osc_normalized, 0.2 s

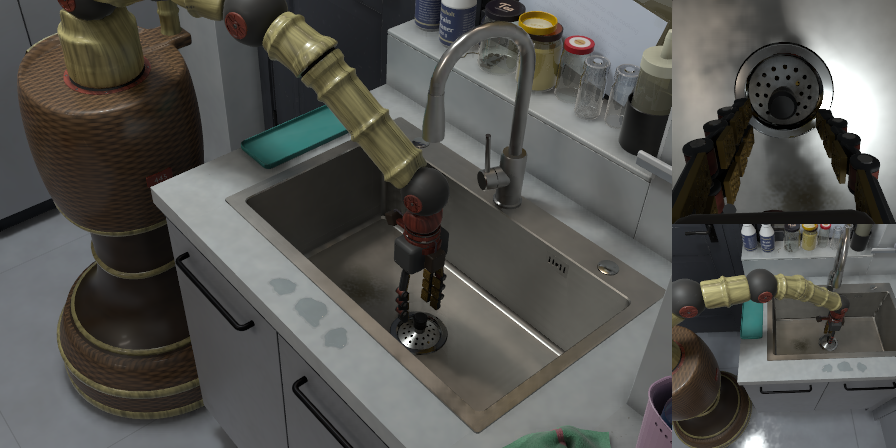R 781 225 647, -1 1 -100, -1 -100 -1, 57. Base. Camera 1548 -553 1793, -60 46 -65, 62 78 -2

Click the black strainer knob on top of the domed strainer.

[-0.244, -0.019, 0.067, 0.000, 0.000, 0.000, -0.01, 0.000, 0.000, 0.000]
